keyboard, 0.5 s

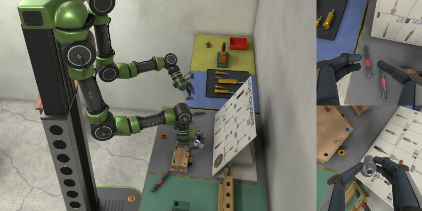R 167 1239 1264, 53 78 34, 55 -62 56, 21, tips 0 -20 145, 12 18 147, -12 18 147. L 168 1239 1635, 57 82 -2, -4 0 -100, 32, tips 0 25 130, 12 -24 131, -12 -24 131. Base. Camera 2223, -1 62 78, 100 2 0

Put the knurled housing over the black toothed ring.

R> a6 r45 w63 k14 q34 l4 x14
